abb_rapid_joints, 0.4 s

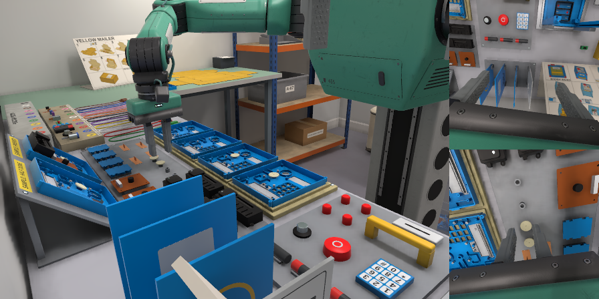R joints 94 38 -104 103 -90 78 -31, 571 -159 40, 0 0 -100, 99 11 0, 27. L joints 115 61 -94 101 -74 105 -138, 546 366 292, 0 0 -100, 0 100 0, 110. Torso joints 561. Camera 755 533 307, -42 -83 -37, -88 47 -5
T_ROB_R: MoveAbsJ [93.9,37.7,-104.3,103.3,-89.8,77.8,-31.2], vmax, fine, tool0;
T_ROB_R: g_MoveTo 26.8;
T_ROB_L: MoveAbsJ [115.5,60.6,-94.4,101.0,-74.2,105.0,-138.0], vmax, fine, tool0;
T_ROB_L: g_MoveTo 110.0;
Set_torso [561.4];

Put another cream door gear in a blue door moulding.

T_ROB_R: MoveAbsJ [93.6,37.5,-104.4,102.8,-90.1,77.5,-31.5], vmax, fine, tool0;
T_ROB_L: MoveAbsJ [115.5,60.6,-94.3,101.0,-74.1,105.0,-138.0], vmax, fine, tool0;
